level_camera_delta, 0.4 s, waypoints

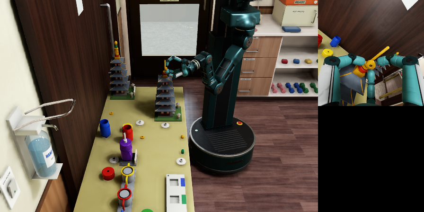R 27 777 1476, -100 6 -1, -2 -26 97, 32, tips 0 -25 137, 21 12 136, -21 12 136. Base. Camera 1808, -1 57 82, 100 1 0

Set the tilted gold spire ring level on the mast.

R497500500500500500498t500503500i498499501m502499501 B500500500
